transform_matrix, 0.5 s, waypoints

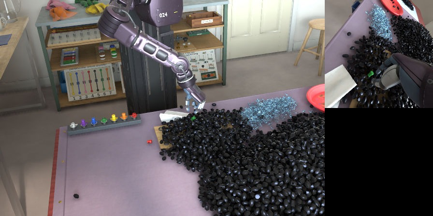R 463 -130 74, -21 -22 -95, 61 73 -30, 8, tips 13 25 104, 13 53 105, 5 37 62, -8 34 55, -18 33 50. Base. Camera 1402 -781 733, -76 42 -49, 52 85 -7
matrix: -0.762 0.612 -0.211 0.463 0.647 0.731 -0.217 -0.130 0.021 -0.301 -0.953 0.074; gripper: 0.008; thumb: 0.013 0.025 0.104; index: 0.013 0.053 0.105; middle: 0.005 0.037 0.062; ring: -0.008 0.034 0.055; little: -0.018 0.033 0.050
base: 0.000 0.000 0.000

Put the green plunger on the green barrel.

matrix: -0.991 0.095 -0.089 0.463 0.116 0.954 -0.277 -0.124 0.059 -0.285 -0.957 0.073; thumb: 0.013 0.025 0.105; index: 0.012 0.054 0.106
